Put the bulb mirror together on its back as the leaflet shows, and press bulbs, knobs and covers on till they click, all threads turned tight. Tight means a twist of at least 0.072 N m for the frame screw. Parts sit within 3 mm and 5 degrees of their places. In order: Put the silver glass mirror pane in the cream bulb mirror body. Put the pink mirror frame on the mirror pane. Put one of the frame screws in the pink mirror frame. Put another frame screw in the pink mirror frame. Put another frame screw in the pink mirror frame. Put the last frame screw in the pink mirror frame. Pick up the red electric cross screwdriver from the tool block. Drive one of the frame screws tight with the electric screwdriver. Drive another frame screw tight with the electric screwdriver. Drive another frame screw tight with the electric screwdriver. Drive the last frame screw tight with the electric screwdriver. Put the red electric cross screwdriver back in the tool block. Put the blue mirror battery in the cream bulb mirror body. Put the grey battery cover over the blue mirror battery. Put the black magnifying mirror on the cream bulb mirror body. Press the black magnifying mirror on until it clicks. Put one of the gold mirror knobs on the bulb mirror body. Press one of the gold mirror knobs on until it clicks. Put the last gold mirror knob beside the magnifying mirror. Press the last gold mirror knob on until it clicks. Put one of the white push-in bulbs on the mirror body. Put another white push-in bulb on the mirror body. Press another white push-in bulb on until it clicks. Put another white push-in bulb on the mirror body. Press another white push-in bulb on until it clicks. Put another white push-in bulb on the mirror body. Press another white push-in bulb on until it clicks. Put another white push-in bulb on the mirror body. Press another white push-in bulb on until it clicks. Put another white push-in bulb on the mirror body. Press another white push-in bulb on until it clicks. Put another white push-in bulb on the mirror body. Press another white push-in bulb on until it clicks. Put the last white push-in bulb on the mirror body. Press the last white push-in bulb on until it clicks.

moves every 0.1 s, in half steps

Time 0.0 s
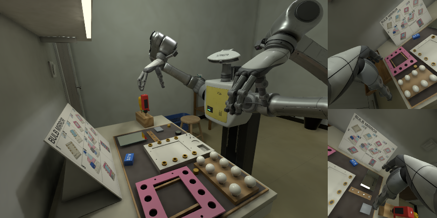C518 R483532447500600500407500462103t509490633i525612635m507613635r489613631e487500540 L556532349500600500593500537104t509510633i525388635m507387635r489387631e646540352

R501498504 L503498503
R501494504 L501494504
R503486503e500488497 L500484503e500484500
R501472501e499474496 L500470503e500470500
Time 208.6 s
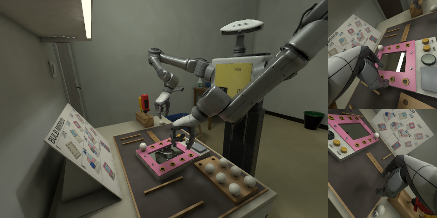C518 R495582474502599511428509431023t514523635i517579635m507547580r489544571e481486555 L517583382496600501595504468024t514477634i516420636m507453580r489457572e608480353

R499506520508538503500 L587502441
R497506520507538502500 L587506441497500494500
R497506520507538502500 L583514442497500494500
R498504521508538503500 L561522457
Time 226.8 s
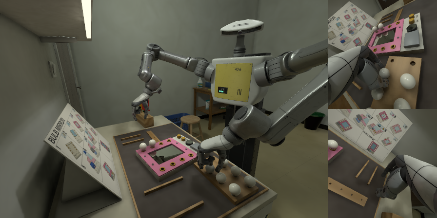C518 R460579459500600500410500456025t514522634i516579635m507547580r489543571e480481543 L538597367500600500595500468024t514477634i516420636m507453580r489457572e627490345

Lt501495500i500506500
Li500506500
Lt501496500i500506500
Lt500501500i500502500
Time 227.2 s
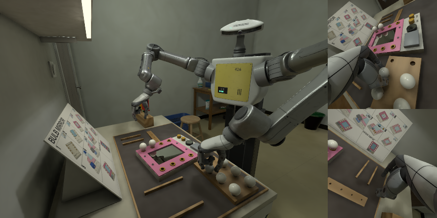C518 R460579459500600500410500456025t514522634i516579635m507547580r489543571e480481543 L538597367500600500595500468017t515473634i516425636m507453580r489457572e627490345

Lt502490498i502512497m500500499r500500498
Lt504479494i503522493m500500497r500500497
Lt502475492i503525491m500500496r500500497
L501496501t502476493i503522493r500500497
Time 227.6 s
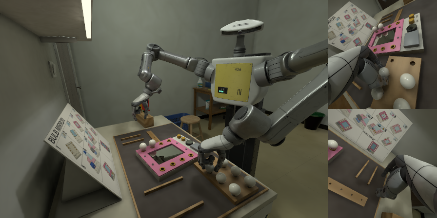C518 R460579459500600500410500456025t514522634i516579635m507547580r489543571e480481543 L539597367500600500595500468014t515471634i516428635m507453577r489457569e627490345

L501486501t502477493i504523493m500500497r500500497
L501474501t502478494i504522493m500500497r500500497
L501462501t502479494i503521493m500500497r500500497
L500456503t502480495i502520494m500500497r500499497
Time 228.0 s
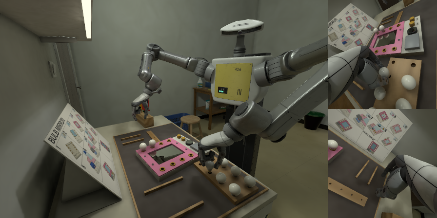C518 R460579459500600500410500456025t514522634i516579635m507547580r489543571e480481543 L538593367500600500595500468014t515471634i517428635m507453573r489457565e627486346

L488458514t502482495i502518494m500500497r500499497
L474468530t502483495i502517495m500500497r500499497
L450480555t501483496m500500497r500499498
L432490574t502484496i502516496m500499498r500499498
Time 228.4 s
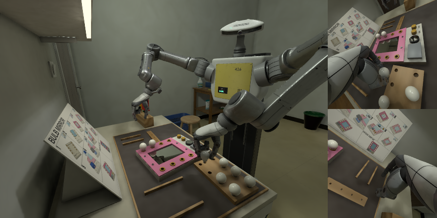C518 R460579459500600500410500456025t514522634i516579635m507547580r489543571e480481543 L533586372500600500595500468015t515472634i517428635m507453570r489455562e621480349

L422494584t502483496m500499498r500498499
L422498587500500500500t502483496m500498499
L424498585t502484496i502515495
L424498585t501486497i501515496e405502548
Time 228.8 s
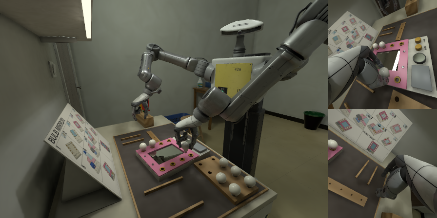C518 R460579459500600500410500456025t514522634i516579635m507547580r489543571e480481543 L517586390501600500595499468016t515472634i517428636m507451568r489453561e602479356

L424496585t501487497i501513496
L424498585t501486496i501514496
R503498500 L424500585t501486496
L425502581t501485496
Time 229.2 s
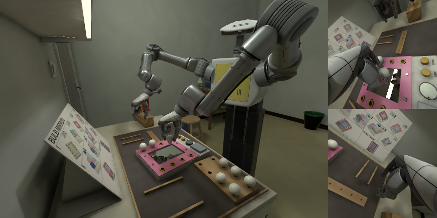C518 R460579459500600500410500456025t514522634i516579635m507547580r489543571e480481543 L500586407501600500595499468016t515472634i516428635m507451568r489453561e584479369

L443508565t501484496i502515496
L465512541t502482495i503516495
L485508519t502482495i503517495
Lt502482495
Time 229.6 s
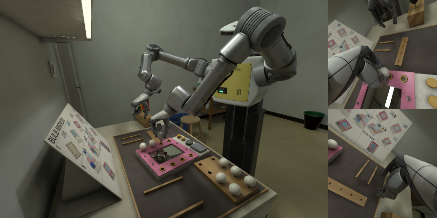C518 R460579459500600500410500456025t514522634i516579635m507547580r489543571e480481543 L491588417501600500595499468016t515472634i517428635m507451568r489453561e574481377

Lt502481495i503518495
Lt502480495
Lt502480495
Lt502481495
